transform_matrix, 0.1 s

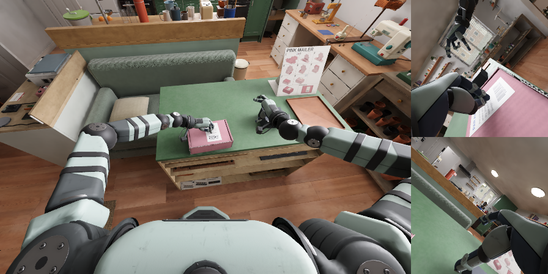R 568 -237 1079, 55 19 -82, 83 4 56, 81, tips 13 -11 103, 20 88 105, 6 90 105, -9 34 55. L 546 -28 942, 7 -46 -88, -14 87 -47, 0, tips 10 -39 101, 19 -39 105, 2 -44 106, -11 -42 102. Base. Head 0 57. Camera 126 -1 1542, 54 0 -84, 0 -100 0
right matrix: -0.138 0.827 0.545 0.568 0.981 0.036 0.193 -0.237 0.140 0.561 -0.816 1.079; gripper: 0.081; thumb: 0.013 -0.011 0.103; index: 0.020 0.088 0.105; middle: 0.006 0.090 0.105; ring: -0.009 0.034 0.055
left matrix: -0.988 -0.137 0.075 0.546 -0.156 0.872 -0.463 -0.028 -0.002 -0.469 -0.883 0.942; gripper: 0.000; thumb: 0.010 -0.039 0.101; index: 0.019 -0.039 0.105; middle: 0.002 -0.044 0.106; ring: -0.011 -0.042 0.102
base: 0.000 0.000 0.000
head: -0.002 0.999

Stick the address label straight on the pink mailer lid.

right matrix: -0.137 0.826 0.546 0.567 0.980 0.035 0.194 -0.238 0.141 0.562 -0.815 1.079; thumb: 0.014 -0.011 0.103; index: 0.020 0.089 0.105; middle: 0.005 0.090 0.105; ring: -0.008 0.034 0.055
left matrix: -0.988 -0.137 0.075 0.546 -0.157 0.872 -0.463 -0.038 -0.002 -0.469 -0.883 0.933; thumb: 0.010 -0.038 0.102; index: 0.019 -0.041 0.105; middle: 0.003 -0.041 0.106
